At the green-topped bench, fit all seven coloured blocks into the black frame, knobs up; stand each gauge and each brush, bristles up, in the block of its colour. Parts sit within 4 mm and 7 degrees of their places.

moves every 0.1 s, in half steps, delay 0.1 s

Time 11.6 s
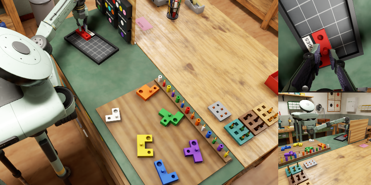C554 R429774567500600501413501451021e387742492

R578482414500434500503e481468479
R591490401498424499500e487476483
R595496396498420499504e495476488
R597498397498420499500e503474490
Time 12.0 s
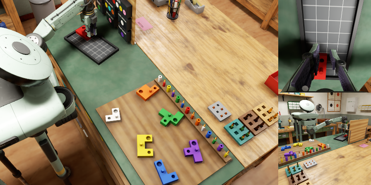C554 R446772548499600501447501415025e384736488

R594498398499420497500
R593498400499422497500
R597498397499420497504e531498514
R594498398498422499500e539498517
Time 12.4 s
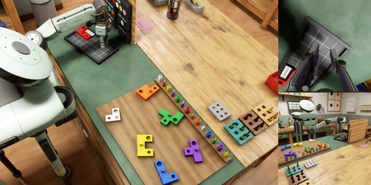C554 R468771525499600501508501400029e387732488

R594498398497420497500e548502522
R594496398499420497500e554488515
R594498398499420497503e563486514
R593498400498422499500e570484512
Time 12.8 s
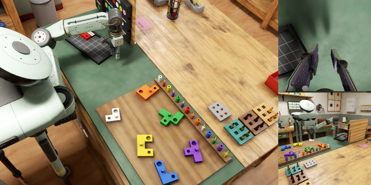C554 R485771506499600501554501416032e398729491

R597498397499420497500e582496518
R594498398499420497500e589498516
R592498399499420497500e595500512
R594498398498420499500e605502507
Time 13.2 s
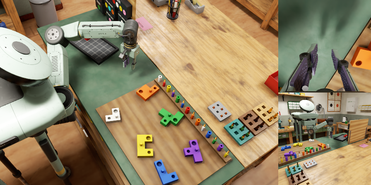C554 R504770486500600500591500458032e416728494

R596498399500420500500e611502500
R590504403501424498500e606498492
R578508414501432498500e594506490
R560516433499446497500e576516493
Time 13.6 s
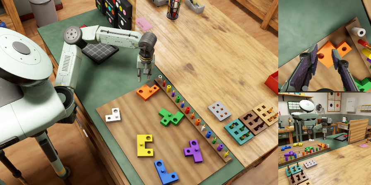C554 R524771463499600500599501515032e439728493

R538524460499466497500
R518520485499484497500
R506510496
hold
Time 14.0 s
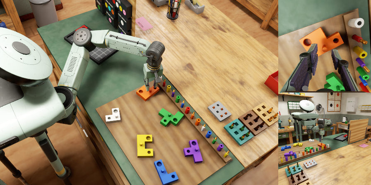C554 R528775460500600500597500525032e445730492

R500500500500500500500
hold
R500500500500500500495
R500514500
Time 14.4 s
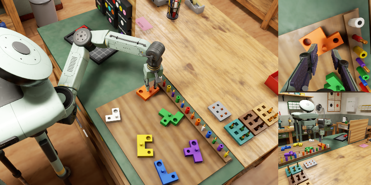C554 R528775460500600500597500525029e445730492

R500534500
R500544500
R500540500500500500481
R500526500
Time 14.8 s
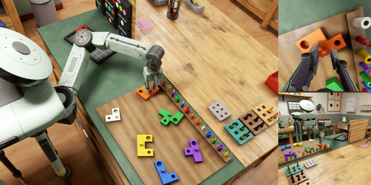C554 R528783460500600500597500525020e445734494

R500512500
hold
hold
hold
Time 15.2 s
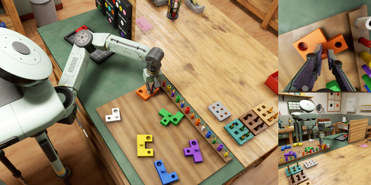C554 R528784460500600500597500525012e445734494

R500500500500500500496
R494490506500502500500
R482472515500506500500
R457462536500516500500e451492507
R425466562500528500500e417504517
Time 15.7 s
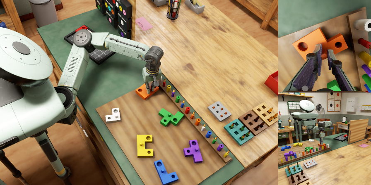C554 R525780462500600500597500522012e440733495

R403480584500538500500e394520522
R394490592499540502500e386534520
R392494593501542503500e382526508
R389494595501542503500e380510493
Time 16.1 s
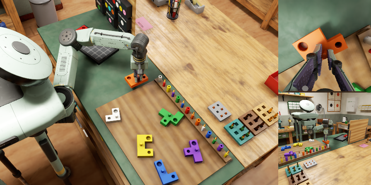C554 R506776479501600500600499497012e417739498

R392494593501542503500e384498481
R392496593499540502500e390500475
R392496593499540502500e398504471
R390496593502542501500e407498463
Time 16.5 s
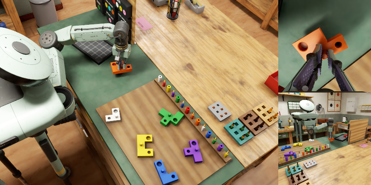C554 R483775498501600499595499468012e393739494

R393496591502542501500e417498463
R392494593501542503500e428494462
R391494595501542503500e441502468
R394496592502540501500e450492465
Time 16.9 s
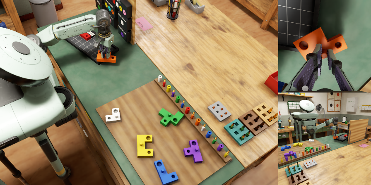C554 R461774517500600500581499441012e378739486

R392496593500542500500e457496469
R394494592502542501500e471500480
R394496592502542501500e480492483
R394498594501542503500e489492488
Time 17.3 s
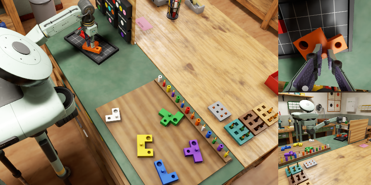C554 R439773536501600499560499420012e371739481

R395500590501540503500e496504499
R405506585502538501500e502514507
R428514567502530501500
R458522539504518501500
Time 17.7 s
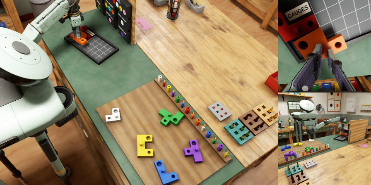C554 R418774554501600499537498407012e371741482

R481522519
hold
R501500503
hold
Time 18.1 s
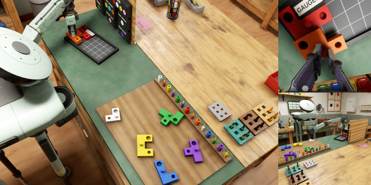C554 R414777557500600500532500405012e370742482

hold
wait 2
R501500498500496500500
R501502496500492500500
R501504498
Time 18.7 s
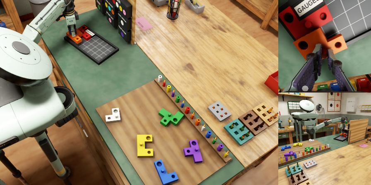C554 R414777557500600500533500406012e370742482

R500508500
R500512500
R501512498
R500512500
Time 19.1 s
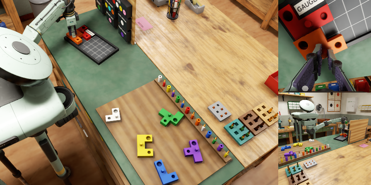C554 R414779557500600500535500406012e370744482

R500512500
R500512500
R499512502
R499510502
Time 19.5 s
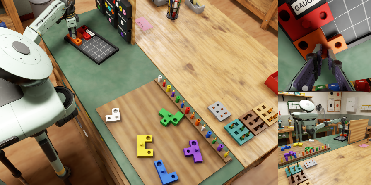C554 R414781557500600500535500406012e369745482

R500508500
hold
hold
R500502500497500501510
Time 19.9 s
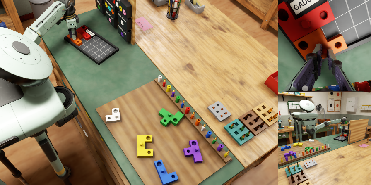C554 R414783557500600500535500406012e369746482

R500498500497500501509
R500476500500500500500e507480498
R504452493
R528448471502498501500
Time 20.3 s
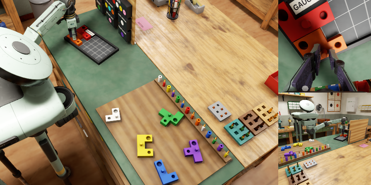C554 R414780557500600500535500406021e370743482

R558462445
R583476420500496500500e494480487
R597486403498496499500e497478489
R605494397498496499500e504480495
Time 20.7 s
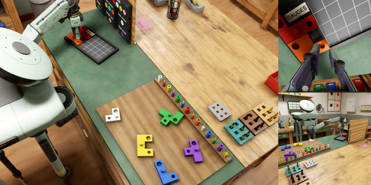C554 R426772545500600500537501407021e369738480

R605498395498496499503e512484502
R605498397498496499500e520484509
R605498395498496499504e530478512
R607498396499496497500e539472515
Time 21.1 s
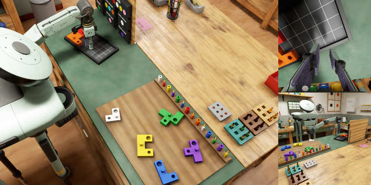C554 R448772524499600501539501408025e373734481

R605498397499496497500e547484524
R607498396498496499500e562498537
R605498395498496499503e576508546
R605498397498496499500e580496539
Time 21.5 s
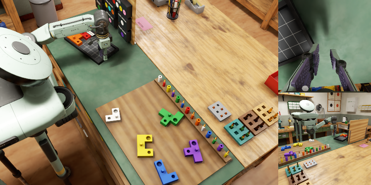C554 R469771503499600501542501409026e386732487

R605498397499496497500e591476525
R605498397499494497500e600476522
R605498395498496499504e613492526
R607498398498496499500e625500524
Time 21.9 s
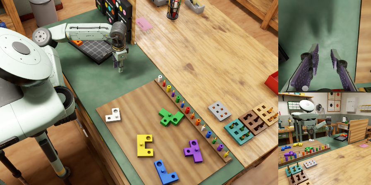C554 R493771479499600501545501411031e406728493

R607500398498496499500e634506516
R602498399499496497500e630496500
R602498399499496497500e637508494
R604498399499496497500e637504479
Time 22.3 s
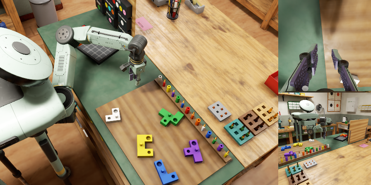C554 R512770460499600500548501412032e435728493

R605500397499496497500e635502466
R604498399501496498500e634508455
R604498399501496498500e632510444
R600506404499496497500e617506437
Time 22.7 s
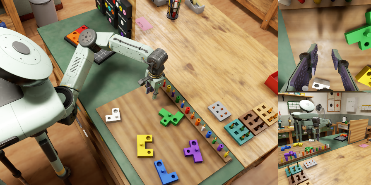C554 R534770439499600500550501414032e463729485

R589510413499496497500e594502436
R561518440
R536524467501498498500
R516518488
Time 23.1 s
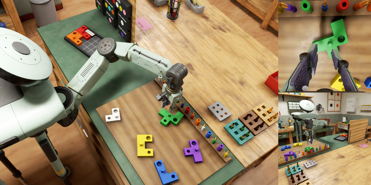C554 R549773424499600500552500415032e478731475

R506508496
hold
hold
hold
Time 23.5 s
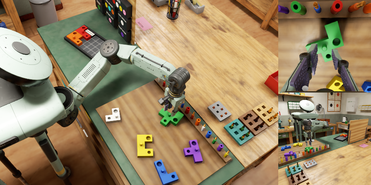C554 R550774423500600500553500415032e478731474

hold
R502522501500500500495
R502542501
R501546503
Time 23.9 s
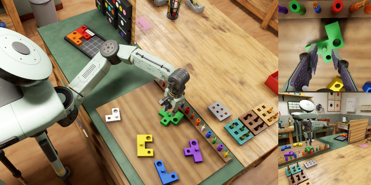C554 R551780423500600500553500415027e479733475

R500536500500500500480e500510506
R500518500
R500506500
hold
